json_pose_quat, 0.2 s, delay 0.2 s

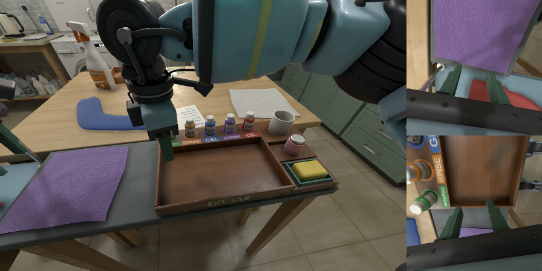R 472 32 99, -1 0 -100, -98 -22 1, 44. L 485 343 100, -1 0 -100, -100 -1 1, 46. Base. Head -9 42. Camera 234 -13 337, 73 -11 -67, -15 -99 0
{"right": {"position": [0.472, 0.032, 0.099], "rotation": [0.001, 0.781, -0.625, -0.004], "gripper": 0.044}, "left": {"position": [0.485, 0.343, 0.100], "rotation": [0.003, 0.711, -0.704, -0.004], "gripper": 0.046}, "base": [0.000, 0.000, 0.000], "head": [-0.153, 0.734]}

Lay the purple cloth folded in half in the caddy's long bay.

{"right": {"position": [0.480, 0.079, 0.097], "rotation": [-0.002, 0.718, -0.696, -0.003], "gripper": 0.045}, "left": {"position": [0.485, 0.344, 0.095], "rotation": [0.003, 0.710, -0.704, -0.004]}}
